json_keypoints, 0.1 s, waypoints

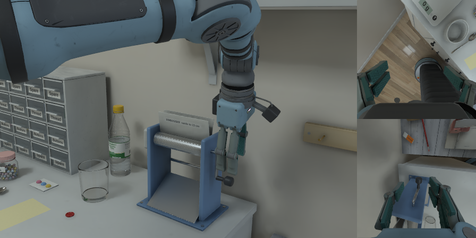R 353 -630 181, 24 -9 -97, -71 66 -24, 60. L 552 212 200, 0 0 -100, 0 -100 0, 120. Camera -331 -382 467, 95 -17 -27, -17 -98 1
{"right": {"points": [325.0, -618.4, 296.8, 381.8, -656.0, 190.3, 325.1, -603.6, 171.3]}, "left": {"points": [551.8, 211.8, 319.6, 551.9, 141.8, 199.6, 551.9, 281.8, 199.6]}}

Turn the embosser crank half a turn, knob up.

{"right": {"points": [323.5, -621.9, 291.0, 381.4, -656.2, 184.0, 325.5, -602.6, 166.1]}, "left": {"points": [551.8, 212.0, 319.6, 551.8, 142.1, 199.5, 551.8, 282.1, 199.6]}}
